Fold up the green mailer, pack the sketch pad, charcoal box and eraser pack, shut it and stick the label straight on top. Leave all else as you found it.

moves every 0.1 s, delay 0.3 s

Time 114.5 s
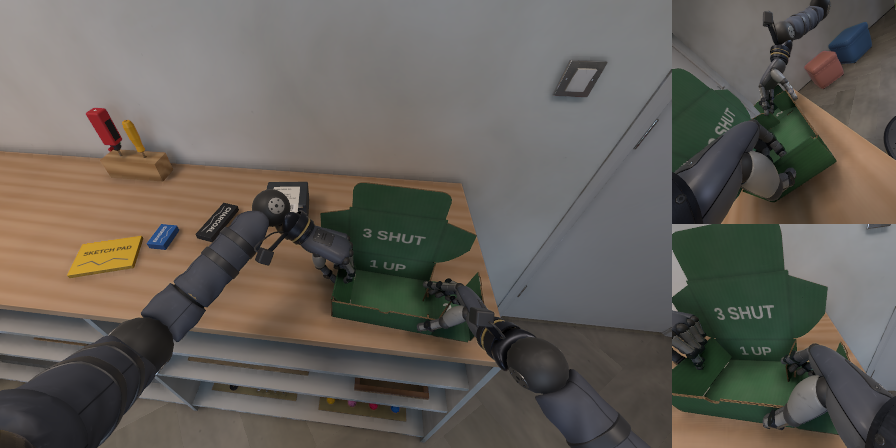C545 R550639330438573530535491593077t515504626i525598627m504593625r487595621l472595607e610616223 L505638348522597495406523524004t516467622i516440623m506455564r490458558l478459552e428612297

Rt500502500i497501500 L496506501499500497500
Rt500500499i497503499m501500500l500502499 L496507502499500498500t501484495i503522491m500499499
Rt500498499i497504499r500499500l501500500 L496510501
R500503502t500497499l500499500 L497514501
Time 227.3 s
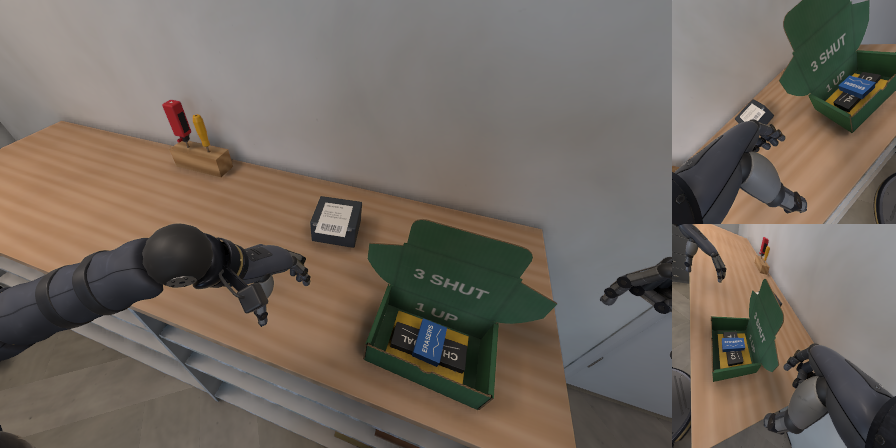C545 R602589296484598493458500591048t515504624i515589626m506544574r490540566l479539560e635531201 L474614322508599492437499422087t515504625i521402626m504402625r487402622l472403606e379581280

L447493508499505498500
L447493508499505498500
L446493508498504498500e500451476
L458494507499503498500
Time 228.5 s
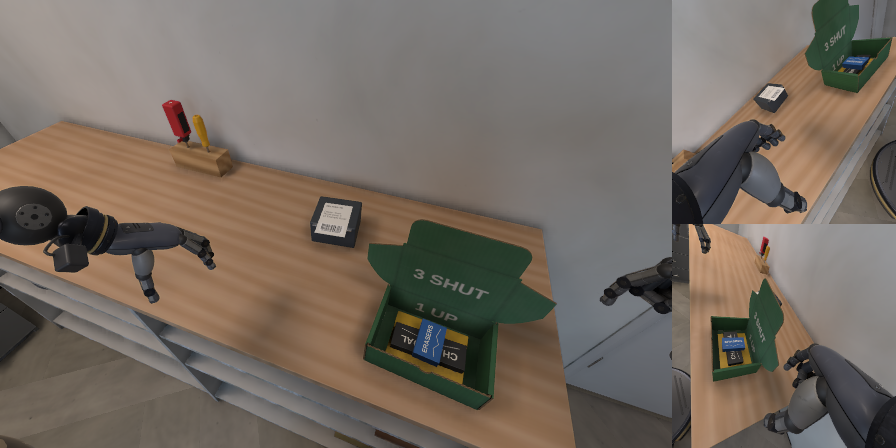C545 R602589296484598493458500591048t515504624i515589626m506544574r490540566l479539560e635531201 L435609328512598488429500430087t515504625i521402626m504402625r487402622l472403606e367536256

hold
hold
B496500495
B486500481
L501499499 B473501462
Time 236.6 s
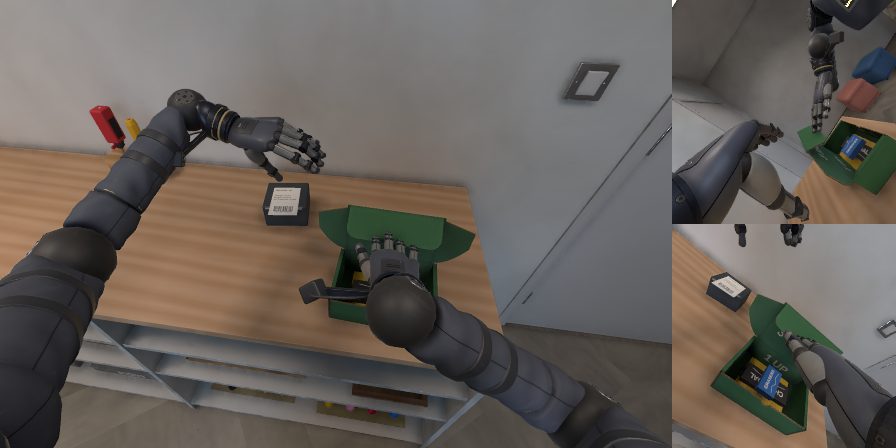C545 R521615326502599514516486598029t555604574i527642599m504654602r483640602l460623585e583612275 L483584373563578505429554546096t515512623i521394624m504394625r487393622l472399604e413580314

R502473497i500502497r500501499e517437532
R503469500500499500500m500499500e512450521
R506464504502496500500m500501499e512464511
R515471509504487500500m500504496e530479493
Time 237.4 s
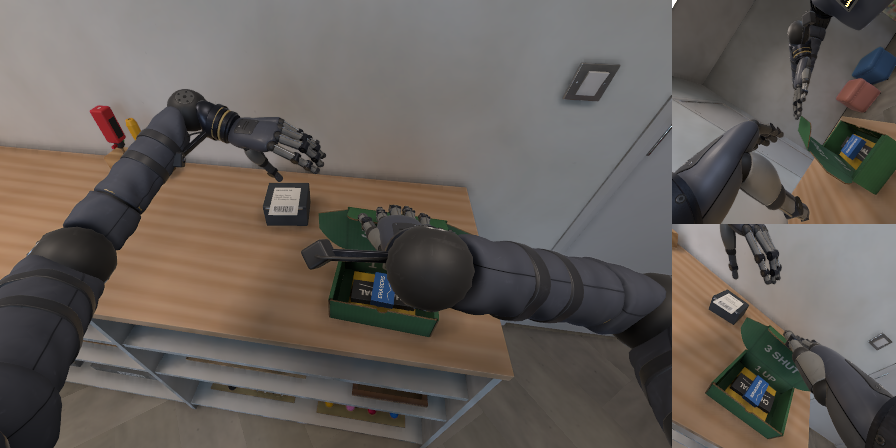C545 R525593325500598518502482598027t555604574i527641600m505652603r482645598l460623585e605576288 L483584373563578504429554546096t515512623i521394624m504394625r487393622l472398604e414580314

R537497517513467501500 L500500499
R532497516511471501500 L505502498
R527497515509477502500 L512506497
R524499514508480502500 L516508496
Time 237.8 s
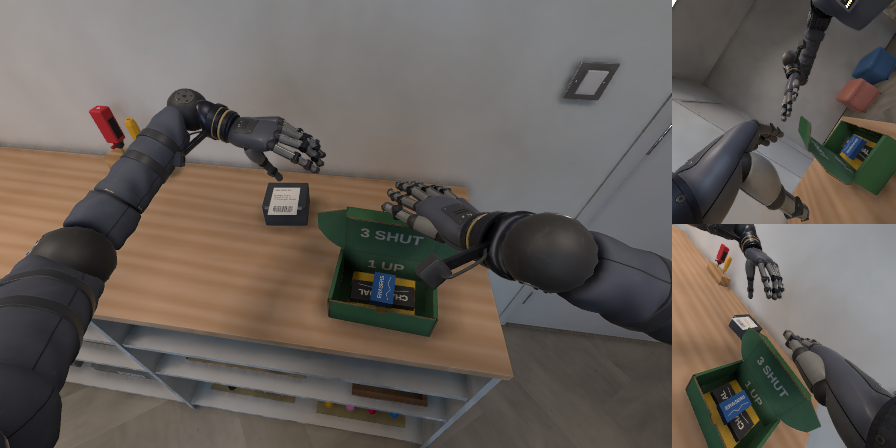C545 R539590333487594531459466585028t555604574i527641600m505653602r482645598l460623585e629572262 L483584373563578505429554546096t515512623i521394624m504394625r487393622l472398604e413580314

R524499513508481501500 L517507496
R523498512507482501500 L516506495
R521498511507483501500e498510498 L515506495
R520499511507482501500e493522504 L514506496
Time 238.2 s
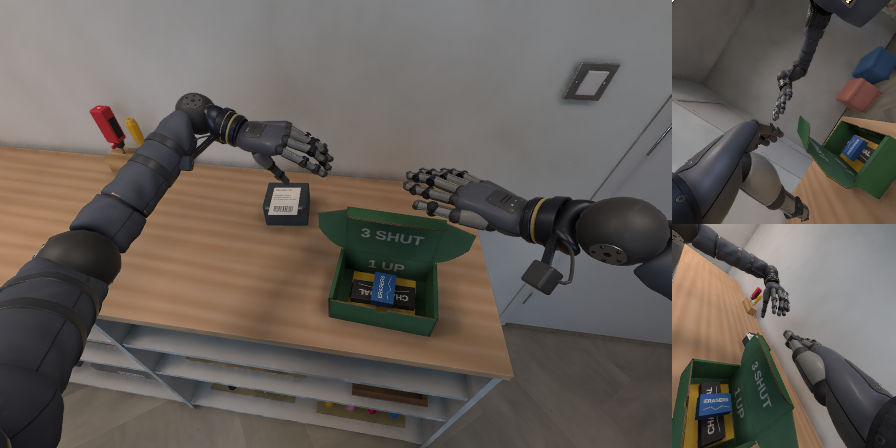C545 R550589339473589536434456561028t555604574i527641600m505653602r482645598l460623585e635567251 L488586371563578504429554545096t515512623i521394624m504394625r487393622l472398604e415582314

R525499514508476500500e486532514 L509504498
R533498518511470501500e480529526
R535497520512468502500
R533497519512469501500 L500500500
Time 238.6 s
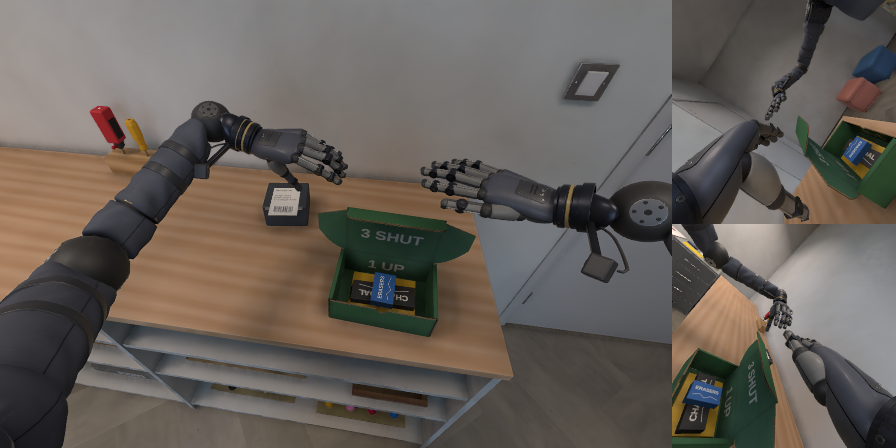C545 R559588344463585537421450536028t555604574i527641600m505653602r482645598l460623585e633575253 L494589369563578505429554546096t515512623i521394624m504394625r487393622l472398604e417584314

R522497512508478500500
R509498505
Ll500498499
R500499499500500499500
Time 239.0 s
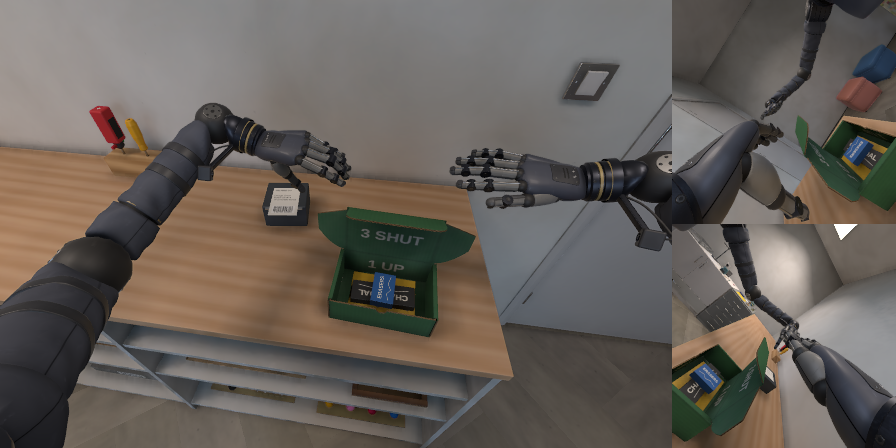C545 R573587352445578531417445491028t555604574i527641600m505653602r482645598l460623585e623579268 L495589369563578505429554546096t515512623i521394624m504394625r487393622l472398603e416584313

hold
hold
R499501500
hold
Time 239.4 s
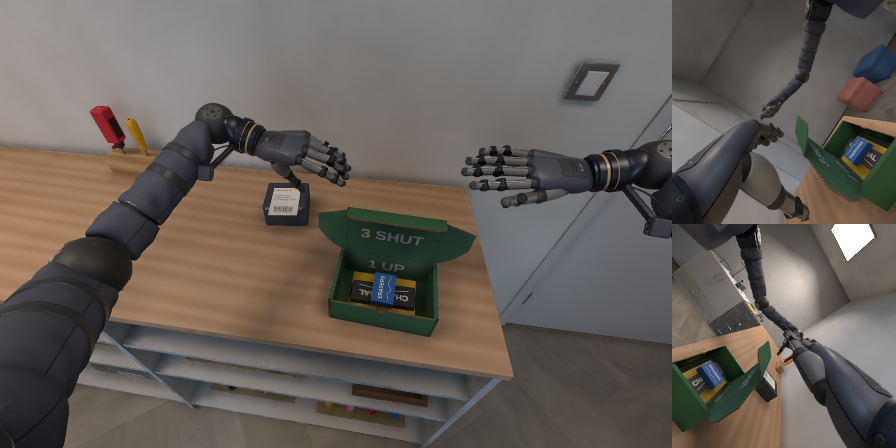C545 R574587353445578529417446487028t555604574i527641600m505653602r482645598l460623585e622578270 L495589369563578505429554546096t515512623i521394624m504394625r487393622l472396603e417584314

L500500500
hold
hold
hold
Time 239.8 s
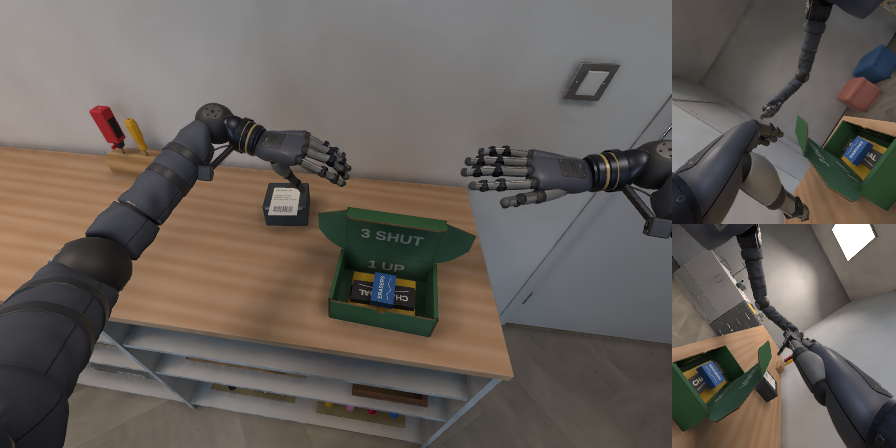C545 R574587352445578529417446487028t555604574i527641600m505653602r482645598l460623585e622578269 L495589369563578505429554546096t515512623i521394624m504394625r487393622l472396602e417584314

Rt506496502i499500500m500499501 L499500500
Rt521476515i498491509m499492508r500497503l500500501
Rt519446534i496477519m499478517r502488511l503496505
Rt492420545i496474518m499466518r504473519l507489512
Rt447410536i497475514m500464514r504471518l509488512
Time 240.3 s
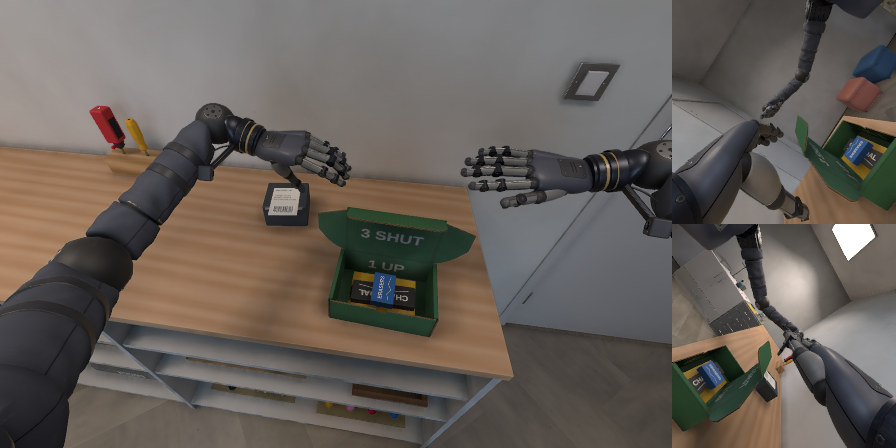C545 R574587352445578529417446487029t559602575i526640601m505652603r482645598l460623585e622578269 L494589369563578505429554546096t515512623i521394624m504394625r487393622l472396602e417584314

Rt443434517m500476507r503481510l509486512
Rt464463501r501487506l505492506 L500500500
Rm500496501r501493503l502495504
Rt493495498l501498501
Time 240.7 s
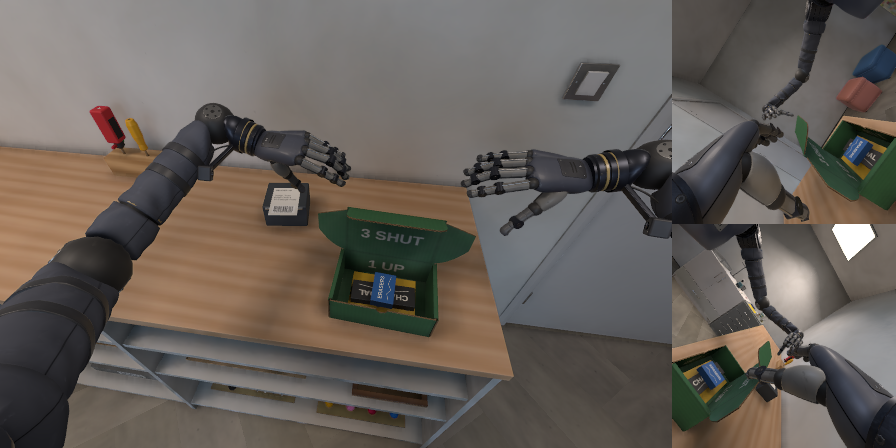C545 R574587352445578529417446487086t543511626i522610622m504613624r486616618l468612597e622578269 L494589369563578505429554546096t515512623i521394624m504394625r487393622l472396602e417584314

hold
hold
hold
hold
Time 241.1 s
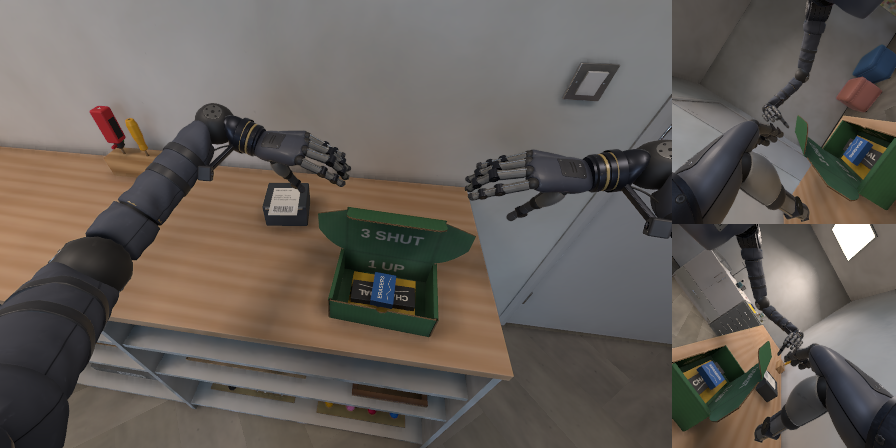C545 R574587352445578529417446487096t518488623i521606624m504607626r488608622l472603603e622578269 L494589370563578505429554546096t515512623i521394624m504394625r487393622l472396602e417584314

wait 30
R485508502500495496500 L511506496501505504500
R471517503500491492500 L522512492503509508500
R468522505499491491500 L525515493503509508500
R475521504499493493500 L520516495502507506500
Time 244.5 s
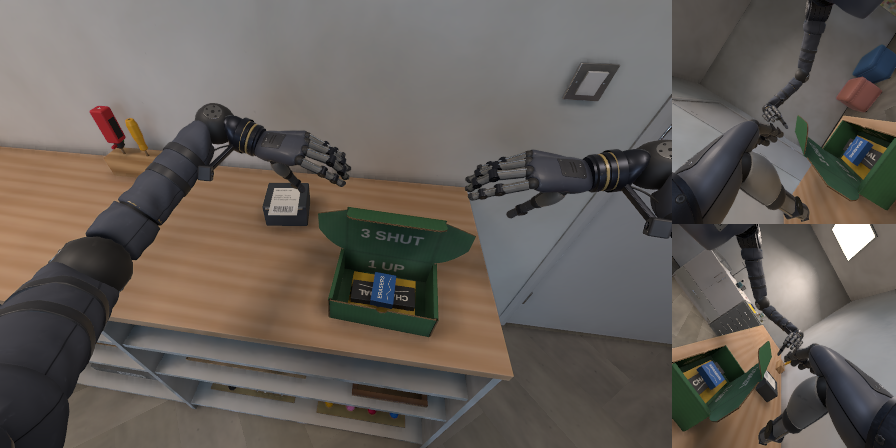C545 R572588353446579528416448485096t515488623i521606624m504607626r488607622l472602604e621578271 L496590369561579503429552548096t515512623i521394624m504394625r487393622l472396602e418584315

R485513501500496496500 L511510496501504504500
L504503497
L500499499501500500500
R500499500
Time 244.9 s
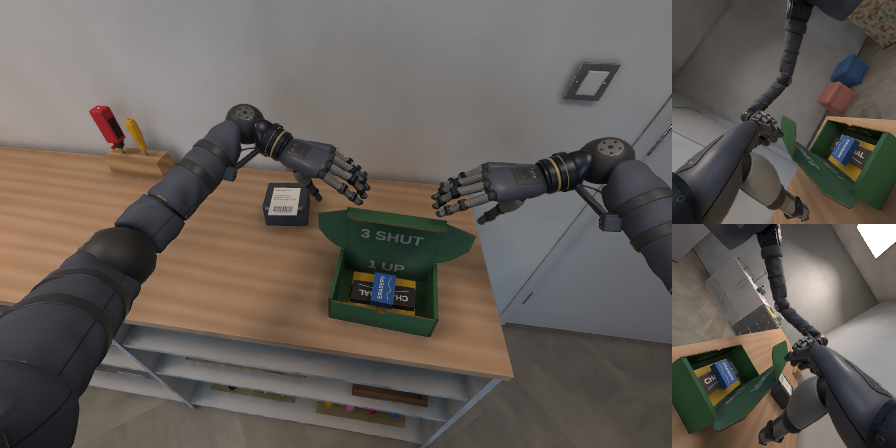C545 R561596354451585522413456476096t515488623i521606624m504607626r488607622l472602603e615579277 L504596366554584500431544557096t515512623i521394624m504394625r487393622l472396602e425583317

hold
hold
hold
R500500499 L500500499
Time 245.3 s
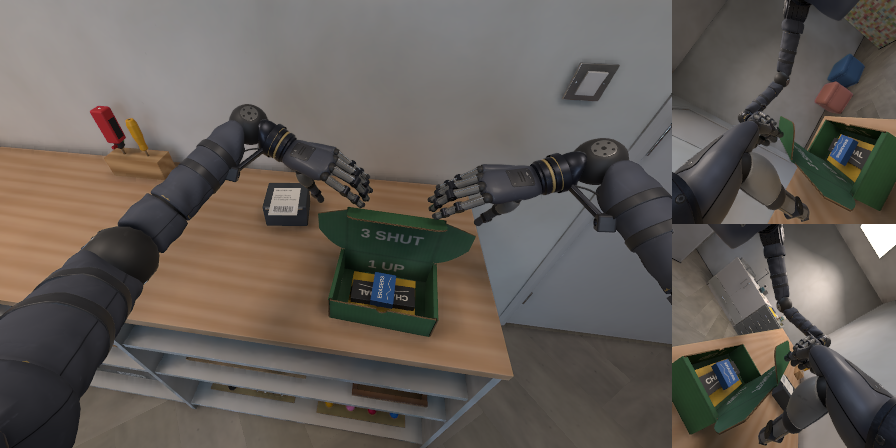C545 R561596354451585522413456476096t515488623i521606624m504607626r488607622l472602603e615579277 L504596366554584501431544557096t515512623i521394624m504394625r487393622l472396602e425583318

hold
hold
hold
hold
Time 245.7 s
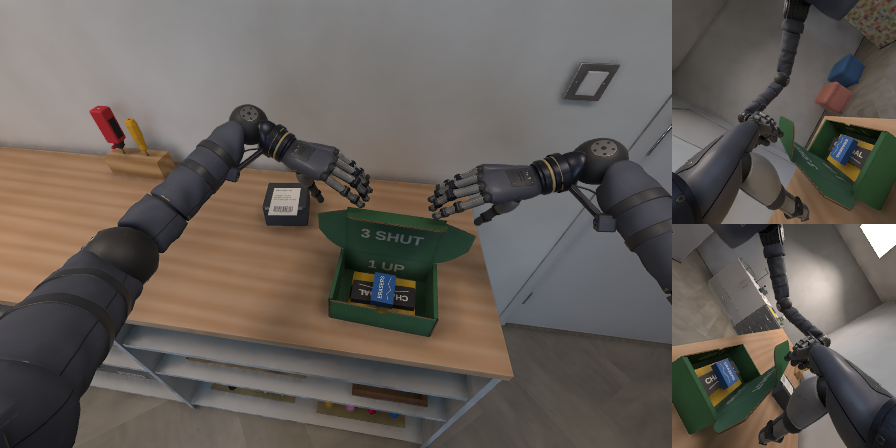C545 R561596354451585522413456476096t515488623i521606624m504607626r488607622l472603603e616580277 L504596366554584501431544557096t515512623i521394624m504394625r487393622l472396602e425583317

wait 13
R497502499501495494500t500511502i500490502m500495500r500494500l500496502 L502502497503505506500t500489502i500502501m500505500r500505500l500503502
R493504498501491488500t500517502i500483502m500488500r500488500l500490505 L504505494506509511500t500482502i500509502m500512500r500512500l500509505
R493507497500491490500t500516501i500485501m500489500r500489500l500490505 L505507494504509509500t500484501m500512500r500511500
R495510497499494496500t500511500i500489500m500489500r500489500l500489503e496496506 L503510494501506504500t500489500i500510501m500512500r500511500l501509504
R497512498500500501500t500504500i500491500m500488500r500489500l500496501 L501511497500499499500t500496500i500511500m500512500r500512500l501509503
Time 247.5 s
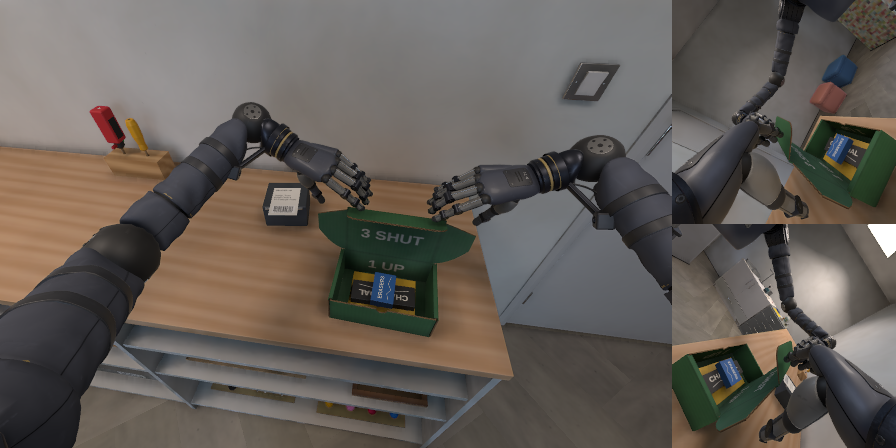C545 R560597353457588520412464470087t515497625i521597626m504601626r488601622l472597606e614577280 L505597365547588501431536563089t515503624i521397625m504399625r487399622l472399604e427581319

R500513500501507503500t500505500i500495500m500489500r500490500l500495501 L501512499499493497500t500496500i500511500m500506500l500509502
R501510500501512503500i500495500m500495500r500496500l500498500 L500509501499489497500t500497500i500510500m500505500r500505500l500505501e484511490
R501506500501514501500t500501500i501500500m500499500r500497500 L500506501500486498500t500494500i500499500m500501500e479509489
R500505497500517501500t500511499i500494500m500495499 L499505497500483499500t501479497i500505500m500506499r500501500l500501500
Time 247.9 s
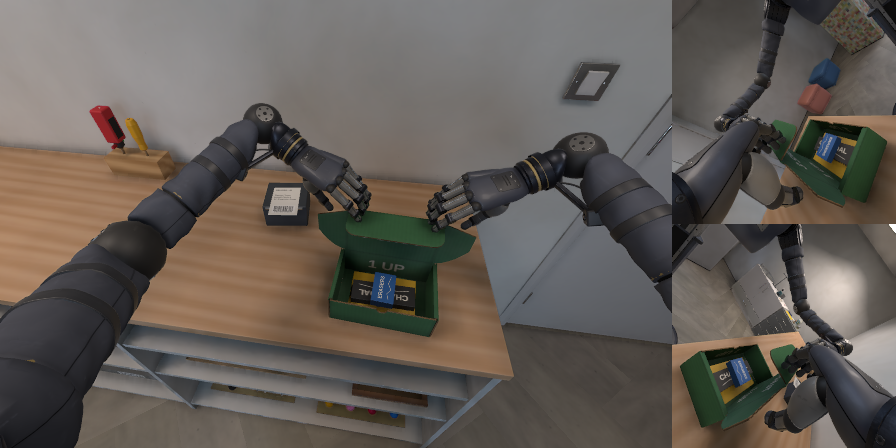C545 R558602353458589519412465469065t515508625i521587625m504587625r488587622l472588609e614578279 L506602363546589501431535564065t515492625i521411626m504412625r487414622l473412609e427583318

R498504494499520501500t502526496i500486499m501490499 L499504494499480499500t503463491i500514499m500512498l500501500
R498504492498522502500t504540490i499478497m501485498 L499503492497478499500t505456486i500522498m501517498
R497503491497523504500t504531492i499484497r500494500l500494500 L500503491495477498500t504472492i500514499m501515499r500502500l500502500
R496504491497523509500t503517496i500491499m500484499r500490500l500490500 L500504490494476493500t503485496i500509498m500518499r500510500l500509500
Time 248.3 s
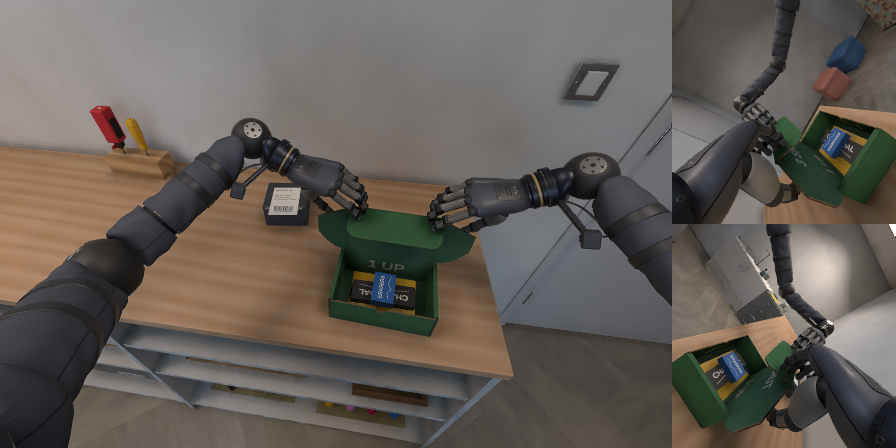C545 R558602352462588530408463491053t513516624i521581625m504588625r488584622l472586609e621582269 L505603363547588512419537546047t513477623i521418626m504412625r487416622l473415609e417587312

R496506492498524514500t501501501i500499501m499487500r500486500l500487500e514507465 L501506490493476488500t501502502i500501499r500514500l500513500
R496508492501523519500t501494503i500502502r500488500l500489500e511512462 L501509491493477483500t501510505i500497500m499509500
R495511493503522522500t501491503i500503501m499492500r500489499l500492500 L502511493494478479500t500514505i500493501m500504500
R495514495506521523500t502494502i500501501r500497499l500495500 L503514494496479477500t501513504i500493501r501502499
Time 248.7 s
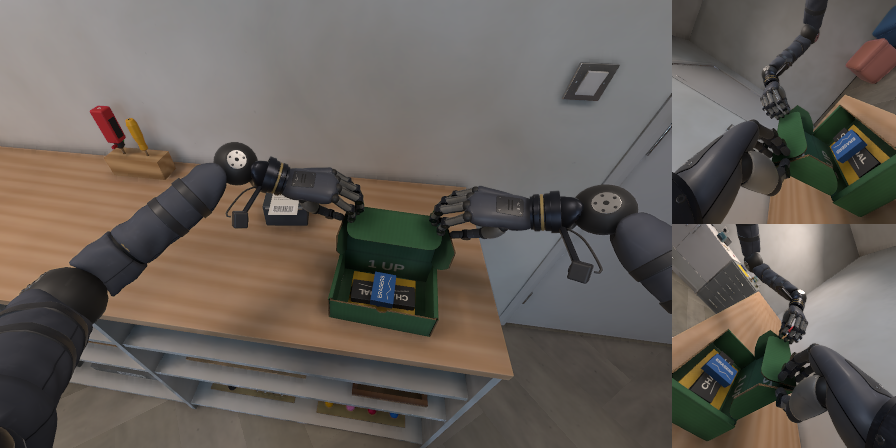C545 R557603349462584540415451522017t514539620i521565624m505577625r488577622l472576609e628584256 L505603359550584521414548514009t515454618i521434623m504426624r487424622l473423609e406593303

R496515497507519521500t502495501i500501500r500497499 L504515495498481478500t501506502i500498501m500504500l500503500
R498513499504512513500t502496501i500501500 L502513498499488486500t501503501r500502499
R500509501500505505500i500502500m500496499r500498499 Li500500501m500504500r500501499
Rt502497501r500498499 Lt502503501r500501499l500501500
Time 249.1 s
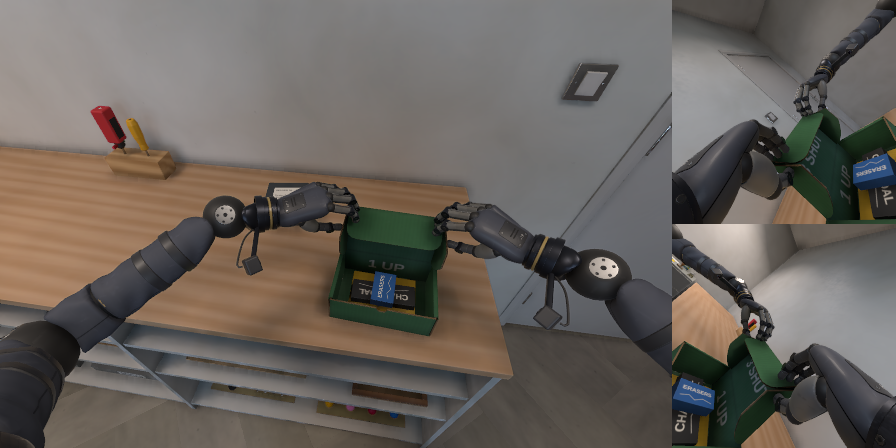C545 R554604347452565560444425536025t513530623i521568625m504574626r487576622l472568609e626596241 L507604357567565535434574488026t514468622i521427625m504427625r488424622l473428609e401605287

Rt502497501
Rr501499499 Li500499500r500501500
Lt501502501r501500500
Ri500501500r501499500
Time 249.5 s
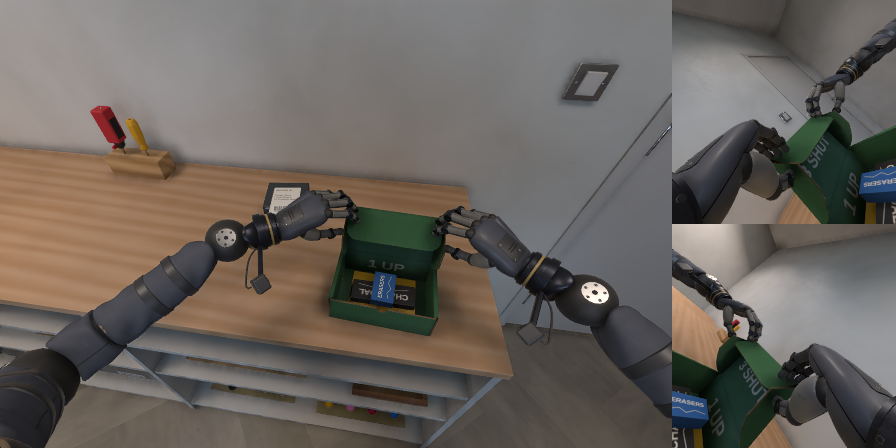C545 R554605346452562563449422537029t513527624i521569625m504574626r487579622l472567609e625599238 L507605356569562538438577486028t514470623i521427626m504426626r487421621l473431609e402608284

Rt502498500
Rr500499500
Rr500499500 Lr499500500
L501504501
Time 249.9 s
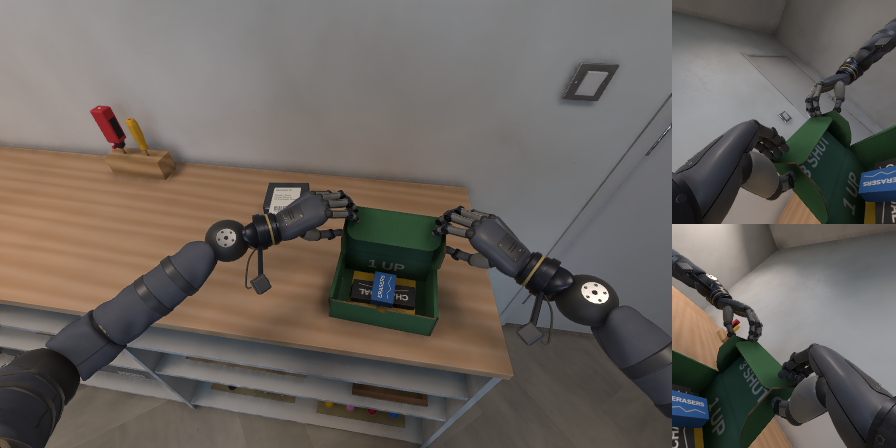C545 R554606346452562562449423538031t513526624i521570625m504574625r488580622l472567609e625599238 L507606356568562538438577486030t514471624i521426626m504427626r488421621l473431609e402608284

hold
Rr500499500e493509498
Re486518496
Re482522496
Re479524496
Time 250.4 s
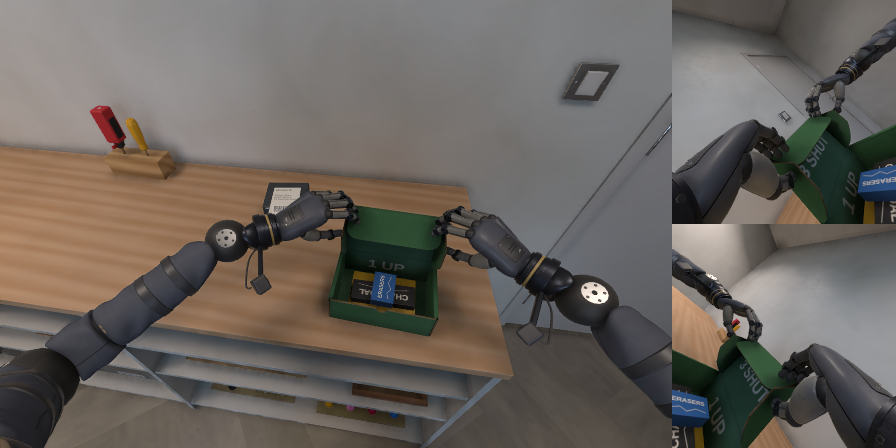C545 R554606346452562562449423538032t514524624i521570625m504574625r487580622l472567609e624601238 L507606356568562538438577486030t513472624i521426626m504427626r487421622l473431609e401608284

Re476526497
R500502502497500500500m500497500r500500499e478521500 L502502502497500500500t502501501i500499500m500503500
R499495505490500502500t501495501i500505501m500502500r500502500l500506501e495503510 L504495505490502501500t502507501i500496500m500498500r500498500l500495501e495483517
R499489508484500504500t501487501i500512501m500509500r500506500l500516501 L506489507484501503500t502516501i500491500m500490500r500494500l500487501e493471528
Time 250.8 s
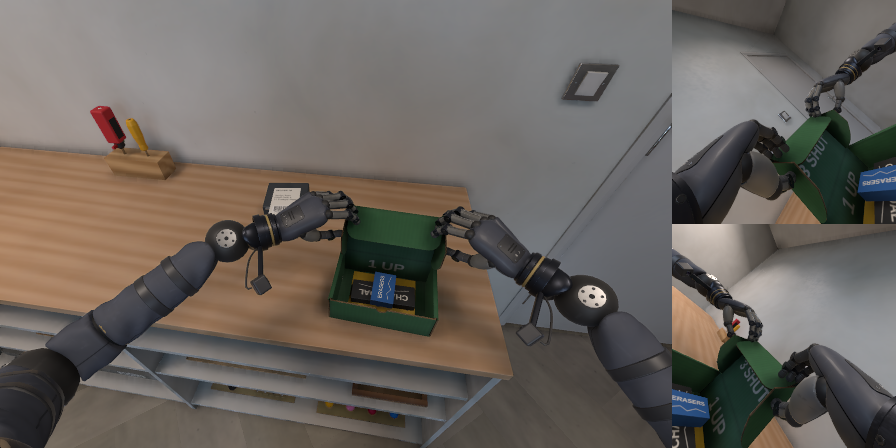C545 R554606346452562562449423538032t514524624i521570625m504573625r487580622l472567609e615611236 L507606356568562538438577486030t513472624i521426626m504427626r487421622l473431609e401608284

R499488508484505503500t502484500i500516500m500514500r500507500l500518500 L506488508484496505500t502519500i500488500m500487500r500492500l501484500e491468526
R499491506487510500500t502487500m500513500l501513499 L505491505488491505500t502516499m500487500l500486499e495479516
R498494502491513499500t502491500m500508500r500503500 L503494501492488504500t502512499m500491500e504499504
R498497501494515498500t502495500m500503500l501502500 L503497500495486504500t501507499m500496500e514520494
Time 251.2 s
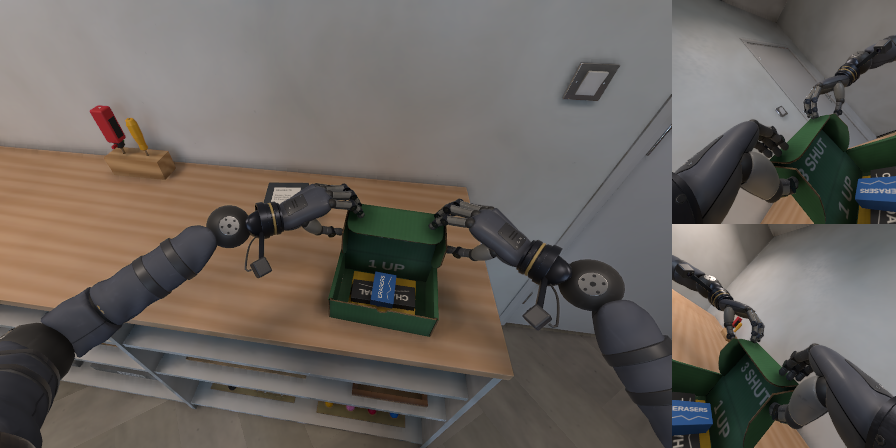C545 R554603348451571551453429552054t513512625i521581626m504581625r487585622l472582610e617607240 L509603357565571527435570472052t514486625i521418626m504419626r487416622l473418610e399598291

R498499502495516497500m500499500l500502500 L502499502497484505500m500500499l500499500
R499500504494518496500t503500499m500499500l500502500 L502500503496481506500t502500500m500501500
R499500505491521495500t503502500 L503501504494479508500t502498500m500501500
R498502505489517495500t503503500 L504502504492483510500t502497500
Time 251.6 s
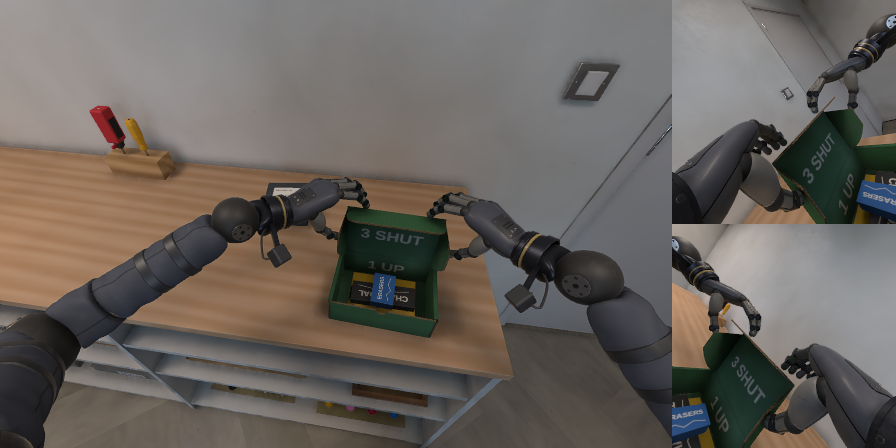C545 R554602349465578552463437568071t514502624i521587625m504588625r487588622l473588609e615609243 L509602359554578532437563454071t514499624i521413626m504412625r487413621l472411609e403603292

R496503505487508494500t503504500 L505503504491491511500t502496500
R494506505485497493500t502505500 L507506502490503513500t502496501
R492509503485488493500t502504500 L509509499490512513500t502496501
R492512495494484494500t502504500 L505512492496516508500
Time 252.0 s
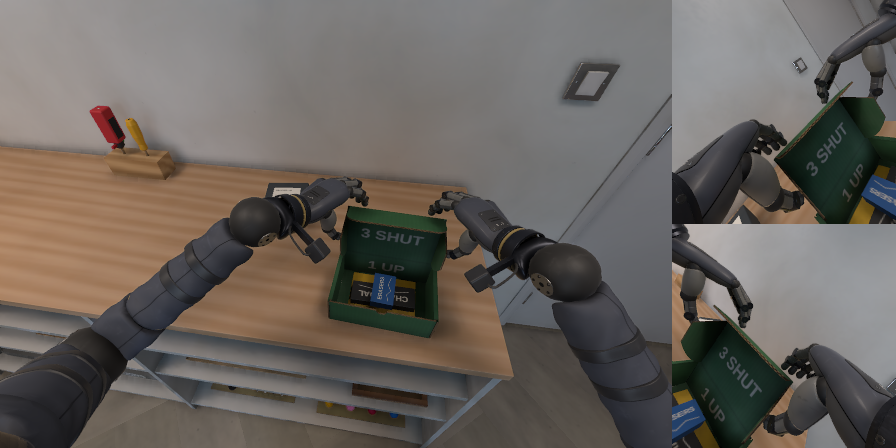C545 R553603351482587546475451583069t515503624i521587625m504588625r487588622l473588610e606614251 L510603360535587534442549434069t514497624i521413626m504412625r487413621l472411609e416609294

R492513485504483497500 L501514483504517500500t502497500
R493515478510484500500t501503501 L497515477509516495500t502497500
R494515477513485501500t501503501 L496515476511515494500t502497500
R494518479513488501500 L497518479512512494500
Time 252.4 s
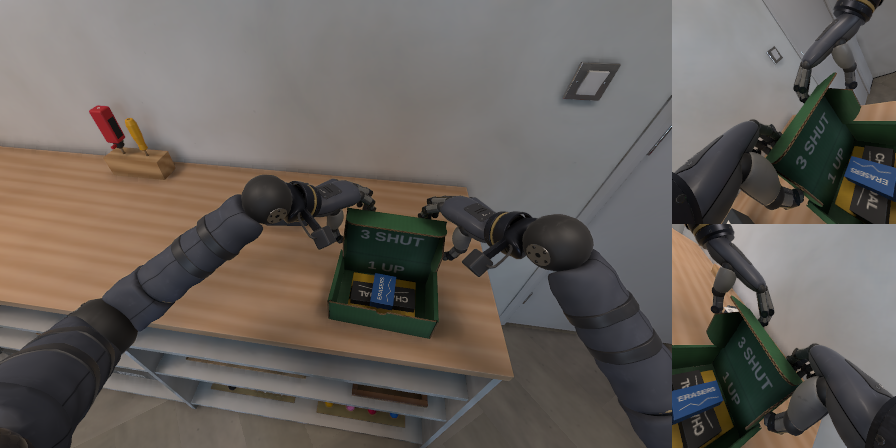C545 R550608348482592534454462580067t516506624i521588625m504588625r487588622l473588610e610609253 L512608356530593523425538446067t515495624i521413626m504412625r487413621l472411609e414604298

R496521482513490501500i501499500 L497521482512509494500
R496523484513491501500 L497523484511508494500
R497523486512492501500 L497523485510508494500
R498517491508495501500 L497516491507505496500t500497501i501501500
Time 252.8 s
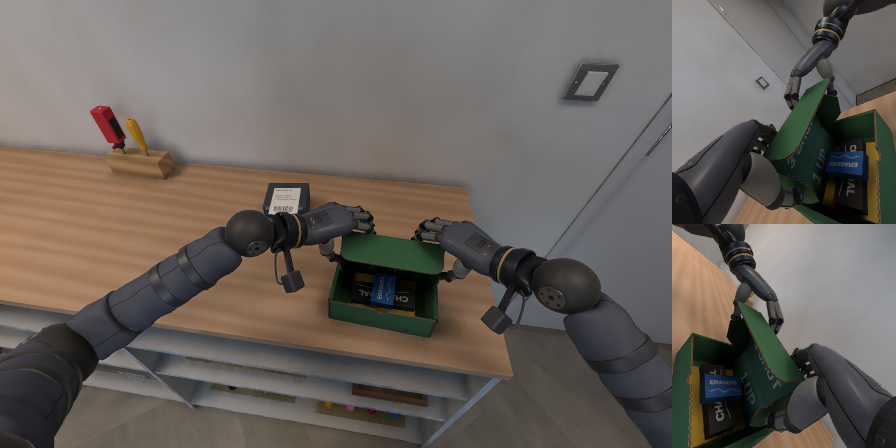C545 R548615340474585546441448562066t516507624i521588625m504588625r487588622l473588610e615610239 L511615348543585531421552468066t516494624i521412625m504412625r487413621l472411609e404605289

Rt500502501 L499507497503502498500
hold
Rt500502500i500498501 Lt500499500
Rt500499500i500500501m500502500r500502500l499504499 L500500501500500501500t500496500i500502500m500501500r500504500l500503500
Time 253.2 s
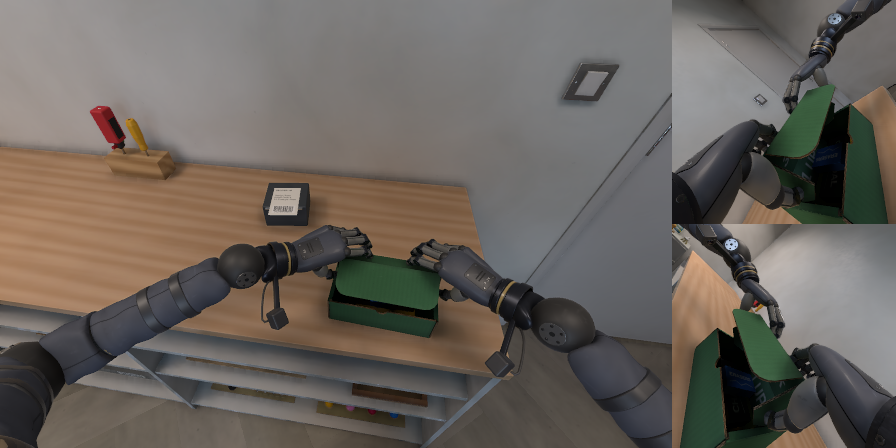C545 R547621336469578554437441550066t516507625i521588625m504588625r487588622l473588610e618608233 L510621344550579536422559480066t515493625i521412625m504412625r487413621l472411609e398604284

R500498500495498495500i500501501 L499493500495502510500t500498500i500501500r500502500l500501500
R501496501488496489500t500499500i500501500l500503499 L498485499489503521500t500501500i500499500m500499500r500499500l500498500
R502496501487496488500t500499500i500502500l501500500 L499479499485501527500r500497500
R502498501489497490500t500508500i500496500m500497500r500495500l500495501 L500478499484499529500m500498500r500497500
